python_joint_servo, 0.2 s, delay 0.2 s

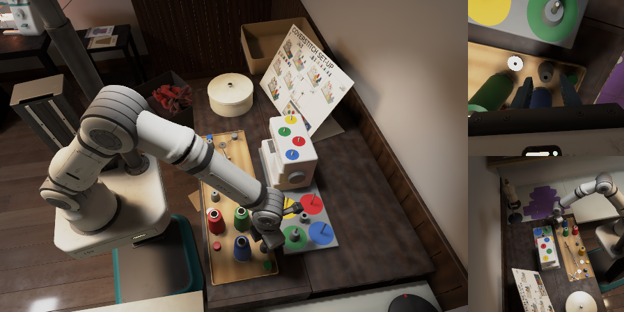R joints -61 37 100 0 43 -38, 330 482 940, 0 1 -100, 99 16 0, 42. Torso joints 537. Base. Camera 602 339 1762, -58 15 -80, 31 95 -5
arm.servo_j([-1.060, 0.637, 1.749, 0.003, 0.745, -0.670])
arm.gripper.move(0.042)
torso.move(0.537)
base.move(0.000, 0.000, 0.000)

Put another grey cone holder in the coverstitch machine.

arm.servo_j([-1.059, 0.682, 1.750, 0.005, 0.709, -0.672])
